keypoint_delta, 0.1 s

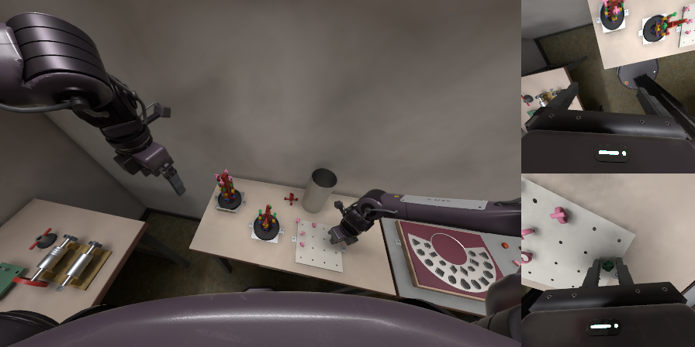R 313 729 231, 0 100 0, 95 0 31, 29. L -246 352 259, 0 100 0, 87 0 -48, 110. Base. Camera 757, 0 78 62, 100 0 0

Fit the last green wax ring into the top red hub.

R499501500502500500502499500 L500500500 B500500500
